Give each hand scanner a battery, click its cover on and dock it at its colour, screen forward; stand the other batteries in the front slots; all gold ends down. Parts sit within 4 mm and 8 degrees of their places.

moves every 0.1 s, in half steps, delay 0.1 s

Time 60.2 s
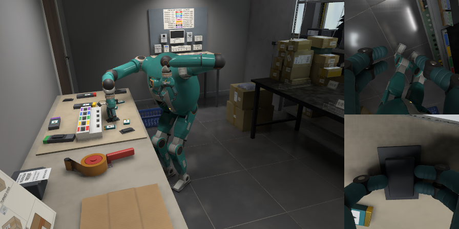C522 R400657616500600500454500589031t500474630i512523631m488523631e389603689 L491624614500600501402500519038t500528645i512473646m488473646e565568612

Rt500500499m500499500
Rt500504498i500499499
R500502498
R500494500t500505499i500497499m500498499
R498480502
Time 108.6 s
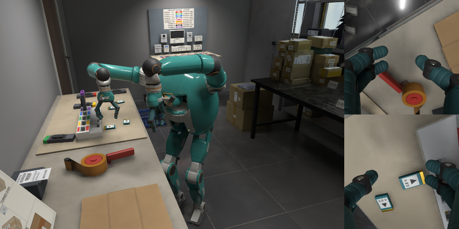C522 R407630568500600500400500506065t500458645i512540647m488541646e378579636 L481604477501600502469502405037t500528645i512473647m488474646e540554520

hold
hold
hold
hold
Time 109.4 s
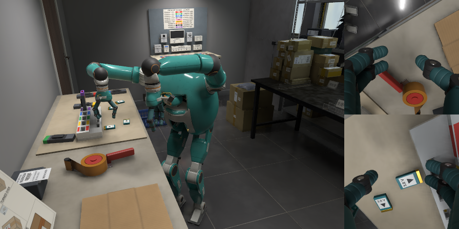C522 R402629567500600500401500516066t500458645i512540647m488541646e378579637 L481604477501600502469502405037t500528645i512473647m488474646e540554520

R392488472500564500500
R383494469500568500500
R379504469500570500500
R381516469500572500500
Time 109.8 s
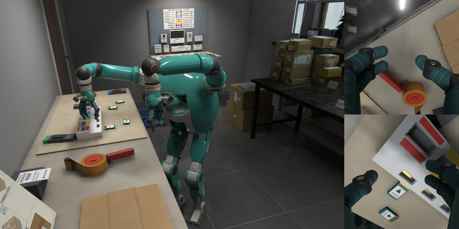C522 R375627560501600500424500565066t500458645i512540647m488541646e378580633 L481604477501600501469502405037t500528645i512473647m488474646e540554520

R387534469500572502500
R390550472500570502500
R400556473498566502500
R412554476500560502500
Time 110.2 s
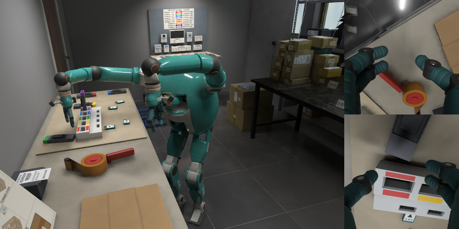C522 R352636555501600500467500594066t500458645i512540647m488541646e380586623 L481604477501600501469502405037t500528645i512473647m488474646e540554520

R436542481500544504500
R459528487500528504500
R481512494
R494504497
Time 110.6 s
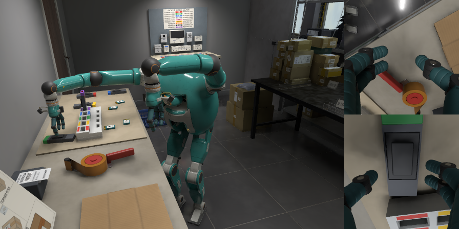C522 R342643552500600500490500599066t500458645i512540647m488541646e382589614 L481604477501600502469502405037t500528645i512473647m488474646e540554520

R500500500500500500500
hold
hold
R500510502498502502500
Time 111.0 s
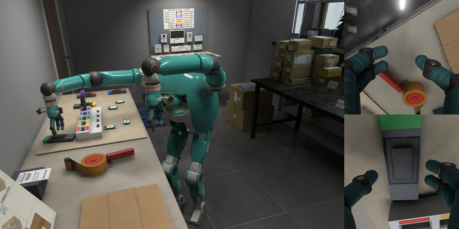C522 R342643552500600500490500600066t500458645i512540647m488541646e382589614 L481604477501600502469502405037t500528645i512473647m488474646e540554520

R500520504
R500530504
R502536500
R502534500
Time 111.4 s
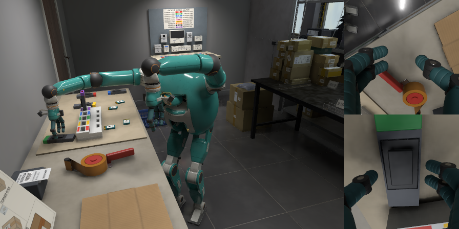C522 R342649553499600500491500600066t500458645i512540647m488541646e381592616 L481604477501600502469502405037t500528645i512473647m488474646e540554520

R500526500t500504500i500496500m500496500
R500514500t500505500i500495500m500495500
R500506500t500505500i500495500m500495500
Rt500505500i500495500m500495500
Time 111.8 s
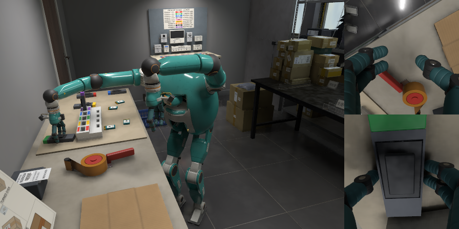C522 R342652553499600500491500600056t500463645i512536647m488536647e381593616 L481604477501600502469502405037t500528645i512473647m488474646e540554520

Rt500505500i500495500m500495500
Rt500501500i500499500m500499500
Rt500512498i500491499m500491499
Rt500525493i500482496m500482496
Rt500534489i500474493m500474494
R500498500t500532489m500475493 L500500502500502500500
R500488500t500533489i500473493m500473493 L499498506504512502500
R502472500 L497496512507526507500
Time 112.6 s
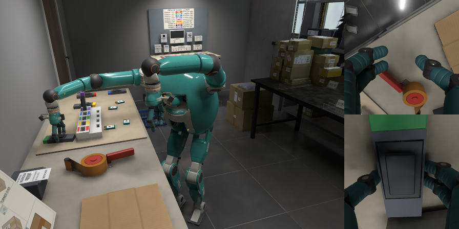C522 R342652553500600500491500600052t500465645i512534647m488534646e381593616 L481604478501600503466503406037t500528645i512473647m488474646e540554520

R508444501498494498500 L493494523513548513500
R522422502496486498500e496460520 L490492535518568520500
R550418503489468495500e489458549 L489492545519582528500
R580426507483450492500 L489496547516588536500
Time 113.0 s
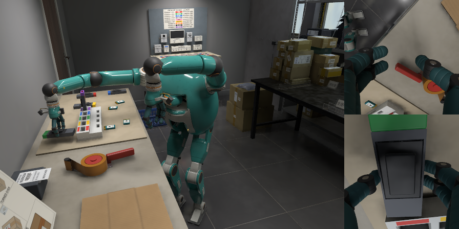C522 R345640553501600497483503599052t500465645i512534647m488534646e380586622 L479602484492599514433505426037t500528645i512473647m488474646e545557517

R604442507477436491500 L487498549512590542500
R622464507471426493500 L487502549509588543500
R630482508468422497500 L487502549507586549500
R632492508466422498500 L487504549504584553500
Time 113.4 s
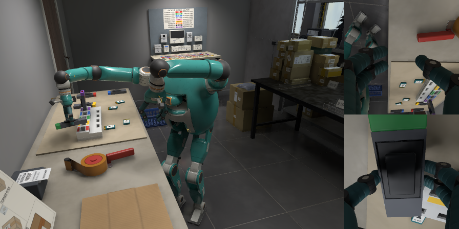C522 R368629554511598481439521577052t500465645i512534647m488534646e377583639 L475602495477592532403482483037t500528645i512473647m488474646e553563513

R636498509462424502500 L487508549502582557500e530538485
R636498509459426506500e501492561 L487512545497578560500
R636500511457426509500e505486549 L489518541495570560500
R636498509454428513500 L490520535494562558500
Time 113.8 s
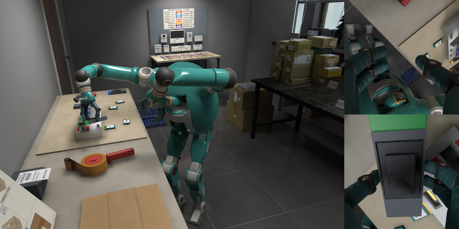C522 R401628555523589461407532517052t500465645i512534647m488534646e377581651 L472604506463578551431440542037t500528645i512473647m488474646e559572510

R636506509454432515500 L493520525495544544500
R632508506452434517500 L494512515497526530500
R626512508451438521500 L497504508498512514500
R614514508453446521500 L500502502500504504500
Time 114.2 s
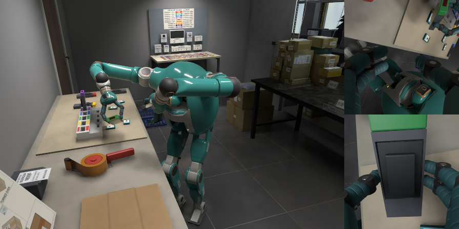C522 R426630556533579448407518468052t500465645i512534647m488534646e377582655 L471607510458570558458429556037t500528645i512473647m488474646e562578509

R588512506464460514500
R558508504477476508500
R526504501489488505500
R508500501
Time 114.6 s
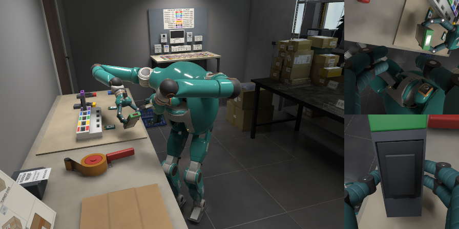C522 R442632557539570440418498443051t500465645i512534647m488534646e377586652 L471607510458570558459428557037t500528645i512473647m488474646e561578509

hold
hold
B498498495
B494493482
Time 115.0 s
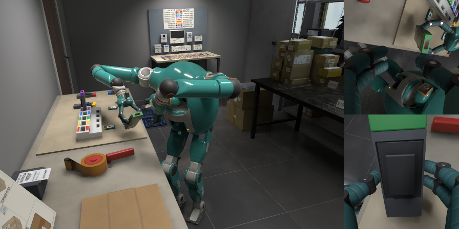C522 R442632557539570440417498444051t500465645i512534647m488534646e377586653 L470607511458570558459428557037t500528645i512473647m488474646e561578509

B488486464
B482479449
B479476440
B479476439
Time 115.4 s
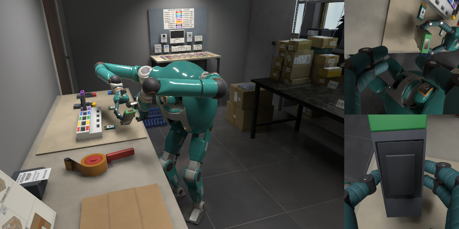C522 R428632579530570436410498455051t500465645i512534647m488534646e377586682 L450607529467570563467428562037t500528645i512473647m488474646e540578514

B481479446
L502500496 B486484459
B492491477
R500500496500500500500 B497495489
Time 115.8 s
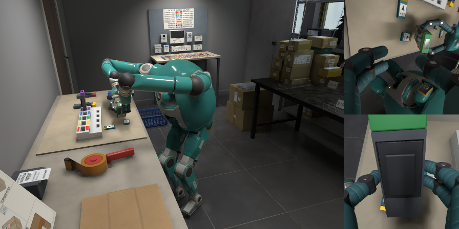C522 R419632601522570432405498468051t500465645i512534647m488534646e381585709 L434606548476570567476429566037t500528645i512473647m488474646e521578522

B497493485
R500500498 B494485469
B489477453
B486471444
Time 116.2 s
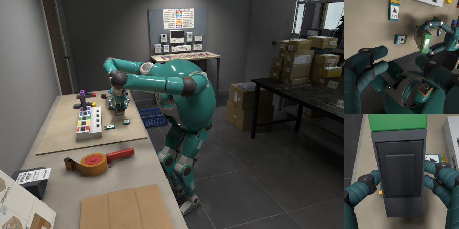C522 R413633613516570431403498475051t500465645i512534647m488534646e384586726 L423607559481570569481428567037t500528645i512473647m488474646e508578527

B486471443
B487474448
B490479459
B494487474
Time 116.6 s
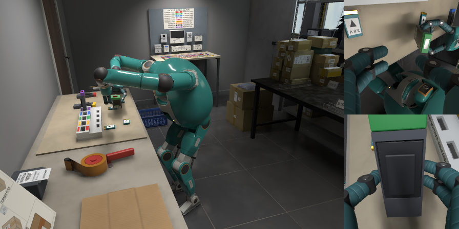C522 R404632642505570429400498491051t500465645i512534647m488534646e393586757 L406607588492570571492429570037t500528645i512473647m488474646e484578542

B498495488
B499495488
B498487475
B497478459
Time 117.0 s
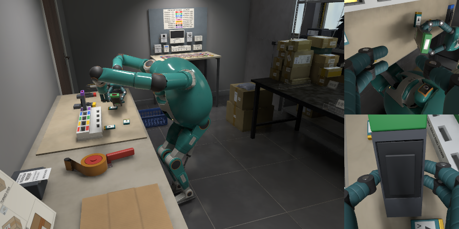C522 R402632650501570429400498496051t500465645i512534647m488534646e397586767 L401607595495569572495428569037t500528645i512473647m488474646e476578547

B495472448
B494470443
B494472444
B495476453
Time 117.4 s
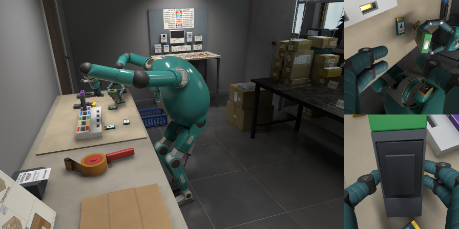C522 R394632684488570429401498514051t500465645i512534647m488534646e410586796 L384607631509570571508429569037t500528645i512473647m488474646e452578565

B497482466
B499491482
hold
hold
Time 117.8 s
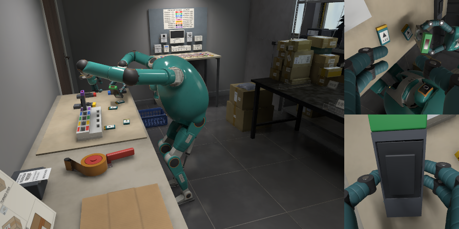C522 R394633693485570430402498519051t500465645i512534647m488534646e416586807 L380607640512570570512429569037t500528645i512473647m488474646e443578574

hold
hold
hold
hold
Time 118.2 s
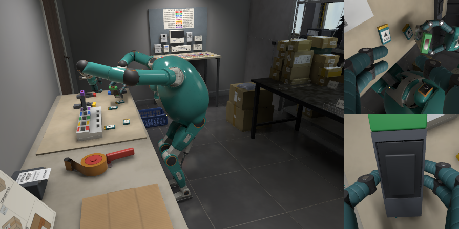C522 R394632692485570430402498519051t500465645i512534647m488534646e416586806 L381607639512570571511428569037t500528645i512473647m488474646e443578574

hold
R495490487 L499506506
R489482471 L498510514
R478476443 L496514516500502500500
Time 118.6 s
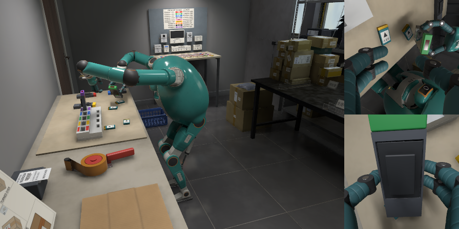C522 R393631689485570430402498519051t500465645i512534647m488534646e413587804 L381608641512570571511428569037t500528645i512473647m488474646e443579574

R467474418 L496514514
R464484404500502500500 L497510508
R464496406
R474502429
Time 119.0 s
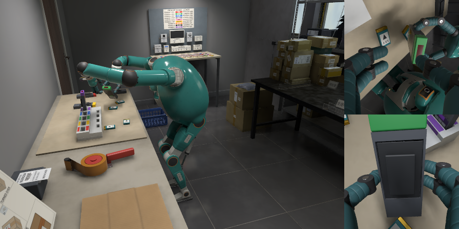C522 R384628668485570430402498519051t500465645i512534647m488534646e397595785 L380610643512570570512428569037t500528645i512473647m488474646e442580575

R485504456e477508455
R492504481
hold
hold
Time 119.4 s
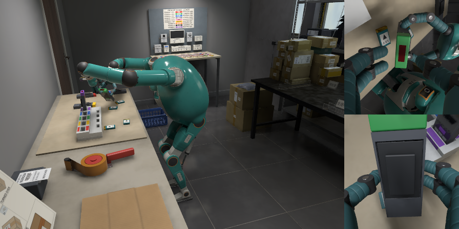C522 R383629664485570430402498520051t500465645i512534647m488534646e394596779 L380610643512570570512428569037t500528645i512473647m488474646e442580575

hold
L504504504500502504500
L507510511499502506500
L508520521500502504500
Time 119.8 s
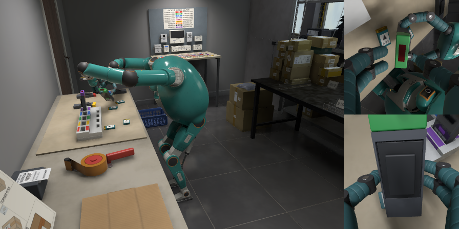C522 R383629664484570430402498520051t500465645i512534647m488534646e394596779 L381611644511570570515429569037t500528645i512473647m488474646e442580574

L507530529t500496500i500504500m500504500
L505530529i500505500m500505500
L504522523t500495500i500505500
L503512512t500496500i500505500m500505500
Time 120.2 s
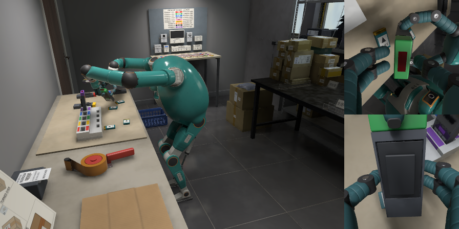C522 R383629664484570430402498520051t500465645i512534647m488534646e394596779 L382617650512571570515429569029t500524645i512478647m488478646e441582575

Lt500496500i500505500m500505500
Lt500496500i500505500m500505500
Lt500496500i500505500m500505500
Lt500496500i500505500m500505500
Lt500501500i500505500m500505500
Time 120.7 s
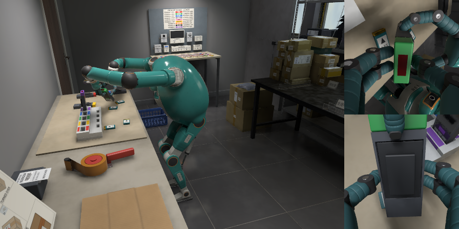C522 R383629664484570430402498520051t500465645i512534647m488534646e394596779 L382617650511570570515429569019t500519645i512483647m488483647e441583575

Lt500494498i500505498m500504498
Lt500482492i500513494m500512494
Rt500525493i500479495m500480495 Lt500471485i500520490m500520490
Rt500509499i500493499m500493499 Lt500470484i500522490m500522490
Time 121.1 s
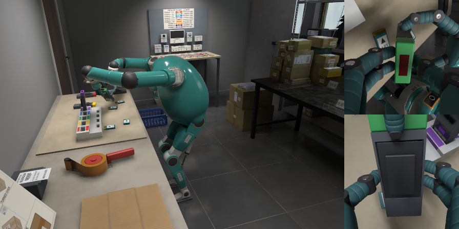C522 R383629664484570430402498520052t500465645i512534647m488534646e394596779 L382617650511570570515429569016t500518645i512485646m488485646e441583575

R500498502t500499500i500501500m500501500 Li500522489
R501494506t500498500i500502500m500502500 Lm500522490
R503490510t500497500i500503500m500503500 L498496498498498500500i500523489
R502480520t500497500i500504500m500504500 L497492490493490493500
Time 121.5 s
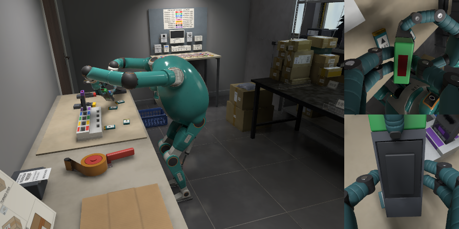C522 R383628665484570430402498520057t500462645i512536647m488536647e394595780 L382617650511571570515429569015t500517644i512485646m488485646e441582575

R499472528502504496500t500495500i500505500m500505500 L496482479486478482500
R478466534509512487500t500496500 L496470463473458467500
R452464535517522478500t500498500i500502500m500502500 L494460447465440456500
R420472532524536466500 L491452435459426455500
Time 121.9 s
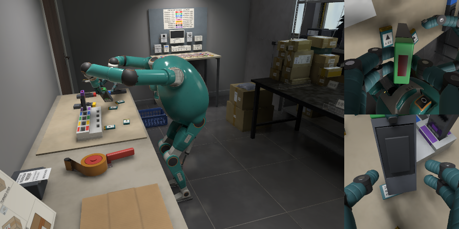C522 R378620673485575436404505528066t500458645i512541647m488541647e396590782 L381612642509580559478444580015t500517644i512485646m488485646e442574576

R398484527531548457500 L488454428454416457500e510428521
R391504524535556456500 L488466424456410461500e512432521
R393524522539562460500 L488478424458408465500e512444521
R401554519540566466500 L489490420459406473500
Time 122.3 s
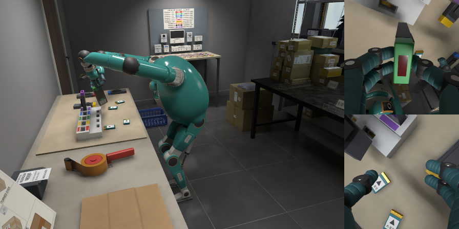C522 R356621679492592462428521566066t500458645i512541647m488541647e390585767 L378605625505594534419484557015t500517644i512485646m488485646e445560580

R412574516541566472500 L489496420458404481500
R422586514540564480500 L488506422461406488500
R432580511536558486500 L489510430466414494500
R451562511527542493500 L494510449474434497500
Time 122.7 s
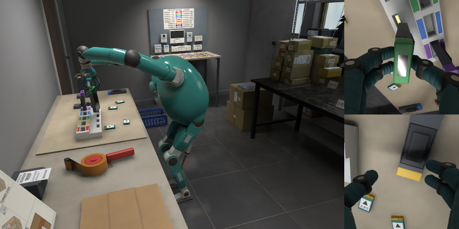C522 R341635683498599488464510593066t500458645i512541647m488541647e386586746 L376605610501599511400501501015t500517644i512485646m488485646e446554582

R469540507518528498500 L496506467484458500500
R485518504510514501500 L498502486492480501500e501490506
hold
hold
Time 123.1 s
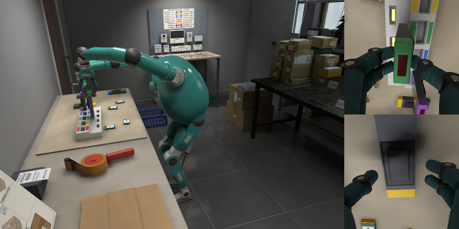C522 R336642684500600500482500598066t500458645i512541647m488541647e386588738 L375607603500600500403500474015t500517644i512485646m488485646e447552583

R500502500
hold
hold
L488498497
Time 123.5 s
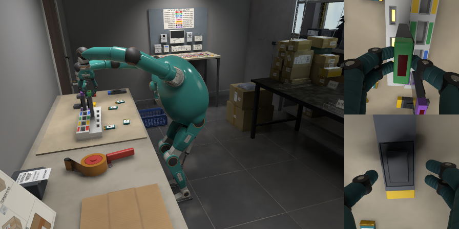C522 R336643684500600500481500598066t500458645i512541647m488541647e386588739 L375607604500600500403500474015t500517644i512485646m488485646e447552583

L473500491
L457500485500498500500
L450500480
L456498483500498500500
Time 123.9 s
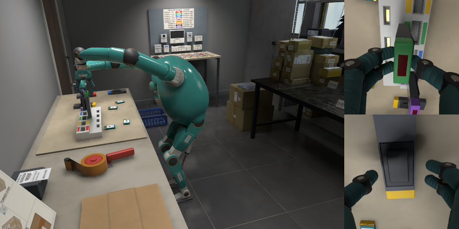C522 R336643684500600500481500598066t500458645i512541647m488541647e386588739 L367607601500600501404500473015t500517644i512485646m488485646e440556589

L467500488
L483504494
L494514497
L500526498
